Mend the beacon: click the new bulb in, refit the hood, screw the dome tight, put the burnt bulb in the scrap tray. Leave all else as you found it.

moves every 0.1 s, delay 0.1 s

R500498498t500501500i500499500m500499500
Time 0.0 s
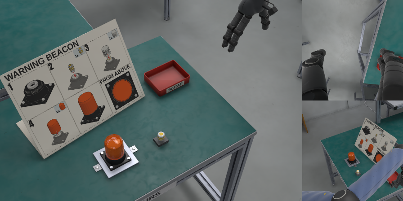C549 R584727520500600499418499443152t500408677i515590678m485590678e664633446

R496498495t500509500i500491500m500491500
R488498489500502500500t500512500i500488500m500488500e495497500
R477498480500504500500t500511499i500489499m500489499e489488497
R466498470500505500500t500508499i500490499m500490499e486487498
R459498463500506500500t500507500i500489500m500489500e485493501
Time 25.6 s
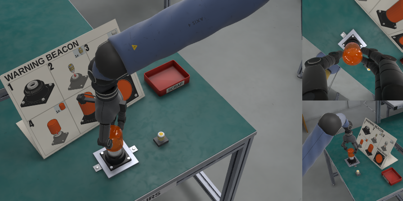C549 R470735421500600500525500597048t500462676i515532678m485533678e573600418

R482493478500516499500e483509500
R474507469500520499500
R469517462500522500500
R468520460500522500500
R468521460500522500500
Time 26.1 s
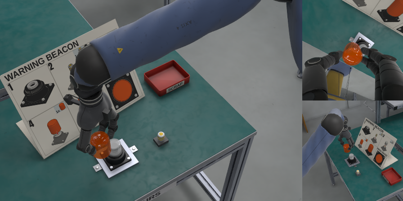C549 R460733409500600500552500585048t500462676i515532678m485533678e564605418

R469523461500522501500
R475530467500520501500
R482537476500518501500e470529502
R490538487500513500500e478527505
R497533494500507500500
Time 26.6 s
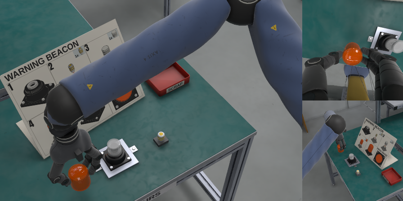C549 R447748392500600499580500560048t500462676i515532678m485533678e546618417

R500523499500503501500
R500513499
R500505499
R500501498
hold
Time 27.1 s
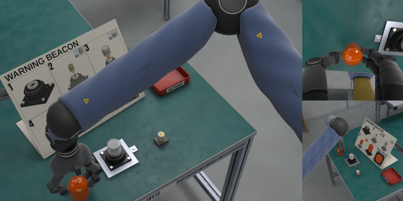C549 R446759391500600499584500554048t500462676i515532678m485533678e542625420

hold
R500500498t500515497i500487497m500487497
R500499498t500499500i500499500m500499500
Rt500499500i500501500m500501500
R500498498t500498500i500503500m500503500
R500492498t500497500i500504500m500504500
R500483499t500493500i500510500m500509500
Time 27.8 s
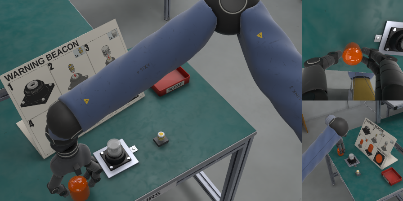C549 R446758391500600499584500555053t500459676i515535678m485535678e542625420

R501470500i500508500
R504463503t500498501m500505500
R511467513
R519478523
R527486533t500501500e530490513
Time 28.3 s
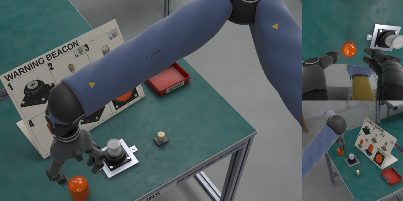C549 R449744395500600500584501555066t500455677i515543678m485543678e548617419

R532490538
R534491540
R533493539
R528498534
R522504526
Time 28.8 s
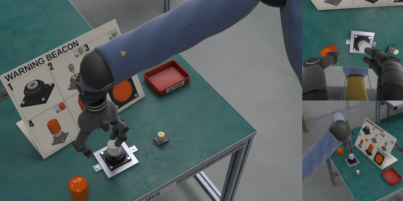C549 R466740416499600499584501555065t500455677i515543678m485543678e570613429

R513516515
R506526506e495513508
R501526501
R500517499
R500507498501500500500
